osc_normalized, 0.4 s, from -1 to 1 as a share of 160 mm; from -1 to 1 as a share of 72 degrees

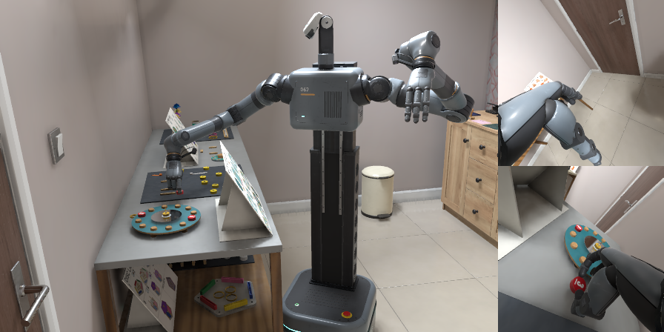R 356 -573 57, 0 0 -100, 92 40 0, 14, tips 17 25 109, 26 65 109, 6 45 64, -14 43 56. L 477 374 451, 0 0 -100, -100 0 0, 96, tips 17 13 122, 29 -106 123, 6 -107 125, -18 -107 121. Base. Camera 1896 460 736, -87 -39 -30, -39 92 -5

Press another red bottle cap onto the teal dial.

[0.416, 0.196, -0.024, 0.001, -0.001, -0.124, 1.00, 0.000, 0.000, 0.000, 0.000, 0.000, 0.000, 0.000, 0.000, 0.000, 0.000, 0.000, 0.000, 0.000, 0.000, 0.000, 0.000, 0.000, 0.000, -1.00, 0.000, 0.000, 0.000, 0.000, 0.000, 0.000, 0.000, 0.000, 0.000, 0.000, 0.000, 0.000, 0.000, 0.000, 0.000]
